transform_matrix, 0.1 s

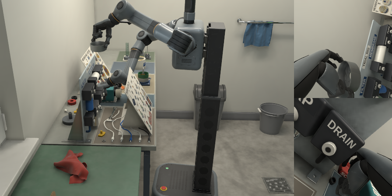R 623 14 51, 26 -4 -96, 95 17 25, 16, tips 18 23 107, 26 69 109, 6 44 75, -13 40 67. L 492 336 515, 22 37 -90, -92 38 -7, 51, tips 16 -2 124, 28 -95 125, 6 -45 63, -14 -43 56. Base. Camera -4 1917 949, 14 -90 -41, -99 -16 1
right matrix: -0.152 0.952 0.265 0.623 0.985 0.169 -0.042 0.014 -0.085 0.254 -0.963 0.051; gripper: 0.016; thumb: 0.018 0.023 0.107; index: 0.026 0.069 0.109; middle: 0.006 0.044 0.075; ring: -0.013 0.040 0.067
left matrix: -0.313 -0.924 0.219 0.492 -0.852 0.375 0.366 0.336 -0.420 -0.072 -0.905 0.515; gripper: 0.051; thumb: 0.016 -0.002 0.124; index: 0.028 -0.095 0.125; middle: 0.006 -0.045 0.063; ring: -0.014 -0.043 0.056
base: 0.000 0.000 0.000

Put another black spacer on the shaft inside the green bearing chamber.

right matrix: -0.151 0.950 0.272 0.622 0.984 0.170 -0.047 0.013 -0.091 0.260 -0.961 0.048; gripper: 0.017; middle: 0.006 0.043 0.075; ring: -0.013 0.041 0.067
left matrix: -0.313 -0.924 0.220 0.492 -0.852 0.375 0.366 0.336 -0.420 -0.073 -0.904 0.516; gripper: 0.036; thumb: 0.019 -0.025 0.123; index: 0.026 -0.073 0.125; ring: -0.013 -0.043 0.056
